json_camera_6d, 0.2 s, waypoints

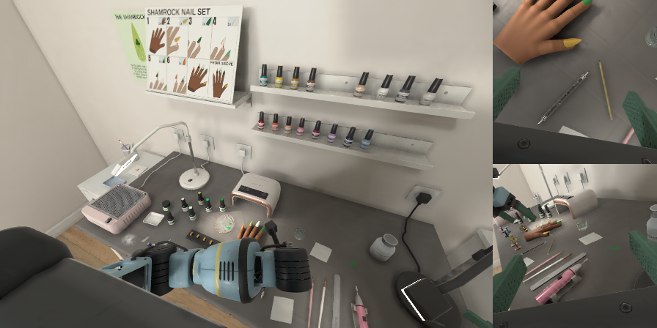R 464 366 393, -59 -44 68, 81 -29 52, 110. L 79 282 561, -5 37 93, 100 -4 7, 110. Base. Head 19 38. Camera 692, 0 -79 -61
{"right": {"position": [0.464, 0.366, 0.393], "rotation": [0.029, -0.852, -0.522, 0.806, -0.289, 0.517], "gripper": 0.110}, "left": {"position": [0.079, 0.282, 0.561], "rotation": [-0.066, -0.927, 0.368, 0.997, -0.043, 0.071], "gripper": 0.110}, "base": [0.000, 0.000, 0.000], "head": [0.330, 0.661]}

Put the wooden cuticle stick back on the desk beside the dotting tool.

{"right": {"position": [0.464, 0.366, 0.393], "rotation": [0.029, -0.853, -0.521, 0.806, -0.289, 0.517], "gripper": 0.110}, "left": {"position": [0.074, 0.278, 0.553], "rotation": [-0.034, -0.923, 0.383, 0.999, -0.020, 0.041], "gripper": 0.110}, "base": [0.000, 0.000, 0.000], "head": [0.328, 0.662]}
